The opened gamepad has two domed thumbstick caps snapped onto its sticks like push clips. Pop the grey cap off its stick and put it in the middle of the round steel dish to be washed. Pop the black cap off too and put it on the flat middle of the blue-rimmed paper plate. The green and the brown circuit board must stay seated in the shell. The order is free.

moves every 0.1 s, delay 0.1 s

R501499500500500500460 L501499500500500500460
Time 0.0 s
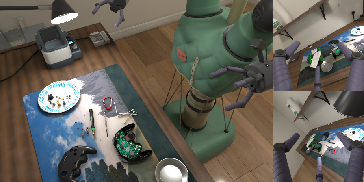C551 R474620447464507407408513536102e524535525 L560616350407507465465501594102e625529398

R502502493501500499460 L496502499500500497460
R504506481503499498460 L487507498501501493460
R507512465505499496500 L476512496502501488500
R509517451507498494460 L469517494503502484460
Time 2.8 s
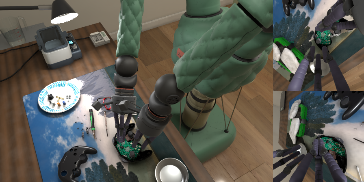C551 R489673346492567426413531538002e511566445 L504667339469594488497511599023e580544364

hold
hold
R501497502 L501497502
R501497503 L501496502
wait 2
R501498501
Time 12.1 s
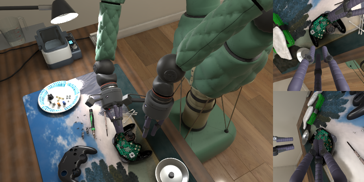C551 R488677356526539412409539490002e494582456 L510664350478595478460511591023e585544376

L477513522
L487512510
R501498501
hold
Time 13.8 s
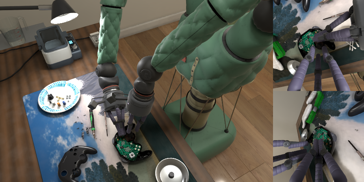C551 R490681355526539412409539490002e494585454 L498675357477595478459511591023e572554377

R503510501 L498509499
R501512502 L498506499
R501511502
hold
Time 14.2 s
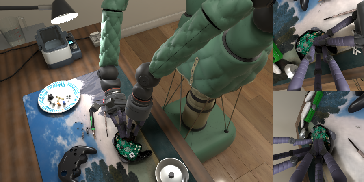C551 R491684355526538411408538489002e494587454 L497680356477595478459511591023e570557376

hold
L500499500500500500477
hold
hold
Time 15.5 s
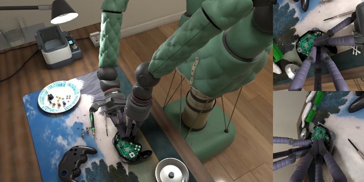C551 R491684355527536411409539488002e494589454 L497678356477595478459512591015e570557376

hold
hold
hold
hold
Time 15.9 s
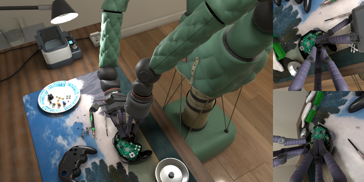C551 R491684355527537411409539489002e494589454 L497675356477595478459511591015e571554376

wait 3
L499499500
hold
hold
L500499500
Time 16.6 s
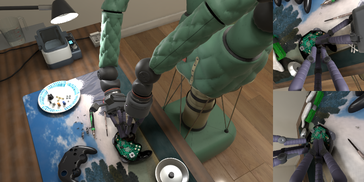C551 R491684355527537411409539489002e494589454 L497675356477595478459511591015e571554376

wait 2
R502504502 L500490500
R502497502 L500481500
R500491501 L500474500
R499484501 L500472501
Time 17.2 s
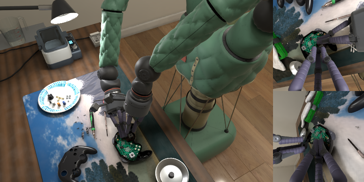C551 R491684355526538411408539490002e494588454 L496672355477595478459511591015e572553377

R501476504501500500500 L491471499e502490503
R506472511503500501500 L478470497
R513471523505499501500 L461472502500503500500
R520472534507499502500 L448476511500507501500
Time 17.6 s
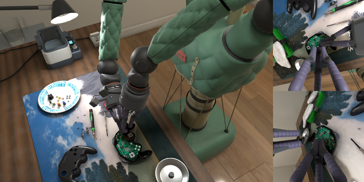C551 R491677357525541412408538491002e495581455 L492662355477595478459511591015e574548378

R525475543508499502500 L441481522499510502500
R529479548509500502500 L439486529499512502500
R530485549509499502500 L440490534499512502500
R529491547509499502500 L440494536499512502500
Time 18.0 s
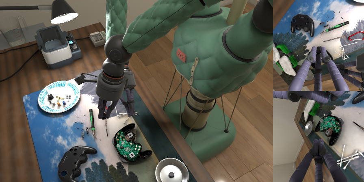C551 R499669371524550417407536495002e498565463 L473656361474594480470512595015e563550380

R523500538507499502500 L442498539499512502500
R517506527505500502500e499491509 L443502541499512502500
R510508515503500501500e497499503 L445505543499512503500
L446508544500512503500
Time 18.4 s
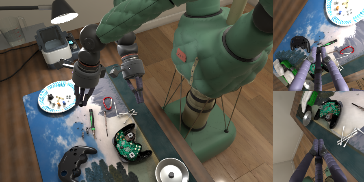C551 R507669383523556421406534497002e500557470 L452656374470594483483512598015e549556386

R502501502 L448511545500512503500
L451514546499512502500
L455519548499513502500
L460525548499513502500
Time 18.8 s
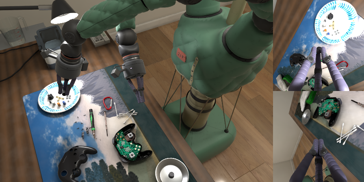C551 R507670384523557421406534497002e500557471 L435660390466593487497513599015e537566395

L468531546500512503500
L477535543500511503500
L489534533500508502500
L498529524
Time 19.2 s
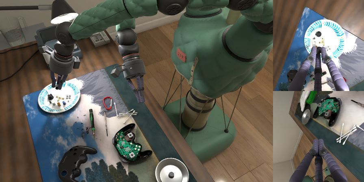C551 R507670384523557421406535497002e500557471 L424671405463592491510513599015e528579404

L502518512500502501500
L503508505
hold
hold
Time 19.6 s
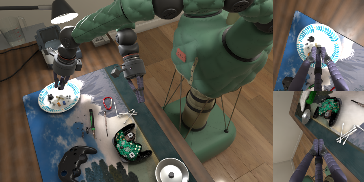C551 R507670384523557421406535497002e500557471 L423678410462592492513514598015e526584407

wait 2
L503498500
R501499499
L503498500
hold
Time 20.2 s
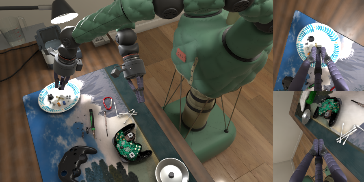C551 R507670384523557421406535497002e500557471 L424677410462592492513514598015e526584407

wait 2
L503508498
L504517496
L505524495e499523499
L504522496500500500500e498523500
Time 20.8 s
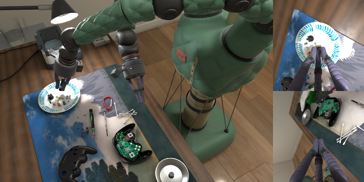C551 R507670384523557421406535497002e500557470 L424679409462592492513514598015e526585407

L503516498e499519501
L502510500500500500516e498513501
L501505500e497508500
L501501500
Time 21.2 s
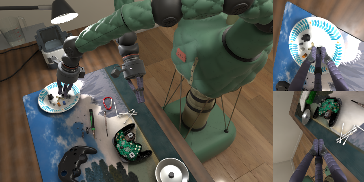C551 R507670384523557421406535497002e500557470 L425687408462592492513513598015e526590407

hold
hold
hold
hold
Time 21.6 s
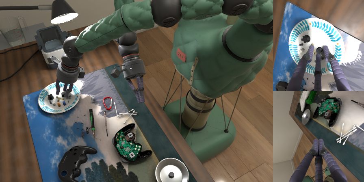C551 R507670384523557421406535497002e500557470 L425687408462592492513514598030e526590407

hold
R501499500500500500540 L502494500
R501499500500500500540 L503487500
R501499500500500500540 L505474500
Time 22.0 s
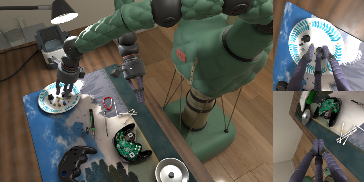C551 R507670384523557421406535497002e500557470 L425687408463592492513513598030e526590407

R502498500500500500540 L509462501
R502498500500500500534 L516454501
L522453502500500500540
L522462501
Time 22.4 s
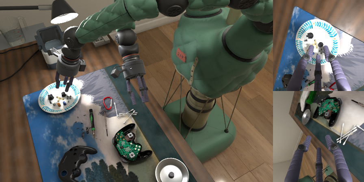C551 R507670384524557421406535497045e500557470 L427677409462592492513513598031e528581406

L519474501
L512487500
L506493500
hold
